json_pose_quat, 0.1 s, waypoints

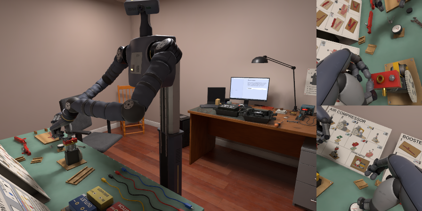R 498 -279 984, 29 51 -81, 83 29 48, 46, tips 15 16 124, 24 77 126, 7 77 126, -10 40 66, -21 39 60. L 517 -50 989, 1 1 -100, -58 82 1, 0, tips 18 -34 106, 19 -55 108, 6 -44 68, -10 -40 61, -21 -40 55. Base. Camera 637 977 1383, -54 -81 -23, -83 56 -2
{"right": {"position": [0.498, -0.279, 0.984], "rotation": [0.016, -0.511, -0.803, -0.306], "gripper": 0.046, "thumb": [0.015, 0.016, 0.124], "index": [0.024, 0.077, 0.126], "middle": [0.007, 0.077, 0.126], "ring": [-0.010, 0.040, 0.066], "little": [-0.021, 0.039, 0.060]}, "left": {"position": [0.517, -0.050, 0.989], "rotation": [0.006, -0.304, 0.953, 0.005], "gripper": 0.000, "thumb": [0.018, -0.034, 0.106], "index": [0.019, -0.055, 0.108], "middle": [0.006, -0.044, 0.068], "ring": [-0.010, -0.040, 0.061], "little": [-0.021, -0.040, 0.055]}, "base": [0.000, 0.000, 0.000]}

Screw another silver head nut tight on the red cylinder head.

{"right": {"position": [0.498, -0.281, 0.983], "rotation": [0.017, -0.511, -0.803, -0.307], "middle": [0.007, 0.078, 0.125]}, "left": {"position": [0.517, -0.052, 0.987], "rotation": [0.001, -0.108, 0.994, 0.002], "thumb": [0.018, -0.040, 0.103], "index": [0.020, -0.048, 0.104], "middle": [0.006, -0.044, 0.065], "ring": [-0.010, -0.040, 0.058], "little": [-0.021, -0.041, 0.053]}}
